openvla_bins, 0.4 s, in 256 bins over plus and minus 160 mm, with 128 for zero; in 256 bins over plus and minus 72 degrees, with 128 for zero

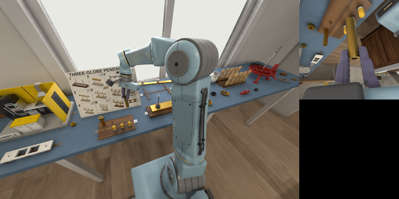R -139 -18 553, -17 91 37, 91 29 -31, 16. Base. Camera 1430, 0 -72 -69

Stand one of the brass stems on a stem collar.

206 89 132 128 143 143 0 128 128 128
